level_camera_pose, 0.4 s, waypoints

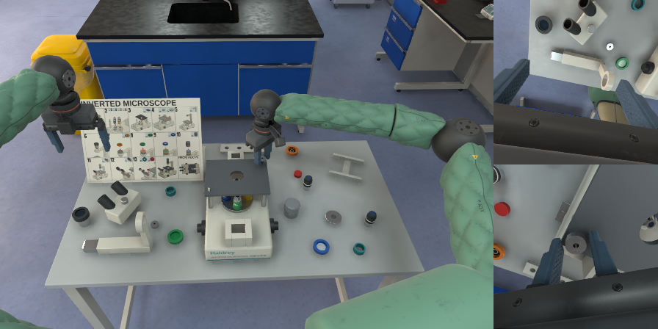R 64 778 809, 0 100 0, -73 0 -69, 33. L -417 611 671, 0 100 0, 100 0 6, 110. Camera 950, 1 71 71, 100 -2 0
R516694452500600500427500431033 L396653418500600500600500506110

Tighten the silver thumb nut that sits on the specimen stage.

R516694452500600500450500413013
